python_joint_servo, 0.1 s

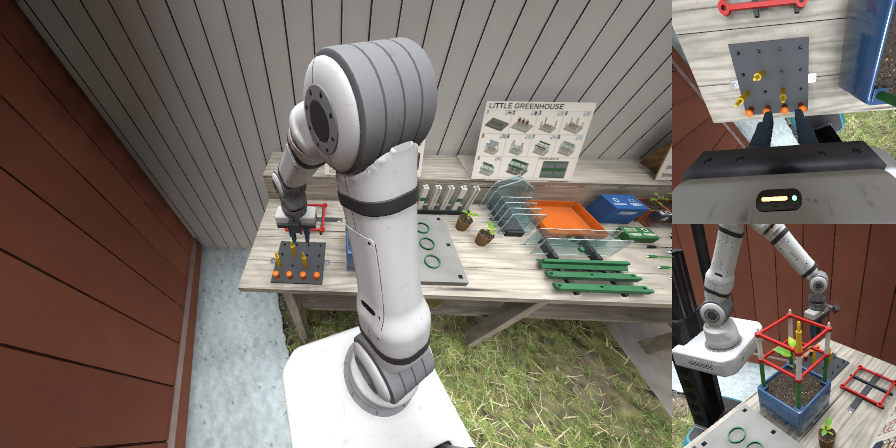R joints -14 15 124 0 41 34, 457 95 173, -1 -1 -100, -34 -94 1, 31. Torso joints 465. Base. Head -18 48. Camera -2 126 735, 64 -21 -74, -31 -95 0
arm.servo_j([-0.237, 0.262, 2.167, -0.004, 0.724, 0.587])
arm.gripper.move(0.031)
torso.move(0.465)
base.move(0.000, 0.000, 0.000)
head.move(-0.313, 0.837)

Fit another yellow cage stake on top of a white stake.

arm.servo_j([-0.242, 0.336, 2.196, -0.005, 0.621, 0.601])
head.move(-0.311, 0.837)
